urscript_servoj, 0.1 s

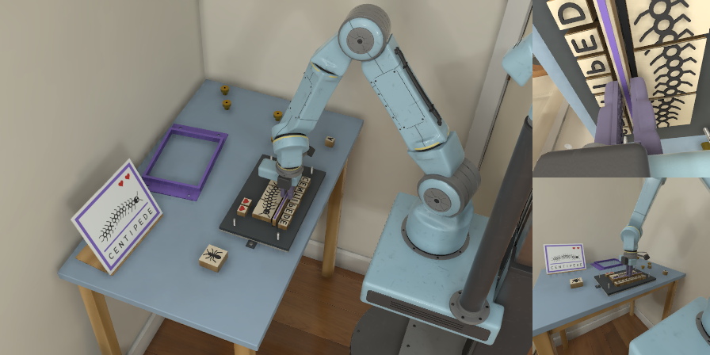R joints 14 34 22 130 -39 25 -61, 442 26 50, 0 0 -100, 100 1 0, 8. Torso joints 462. Base. Camera 34 1140 1331, 27 -64 -72, -92 -39 0
servoj([0.2373, 0.5857, 0.3779, 2.2725, -0.6868, 0.4344, -1.0645])
rq_move(226)
set_torso([0.462])
set_base([0.000, 0.000, 0.0000])

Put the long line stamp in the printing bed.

servoj([0.2272, 0.5927, 0.3658, 2.2755, -0.6925, 0.4196, -1.0510])
rq_move(255)
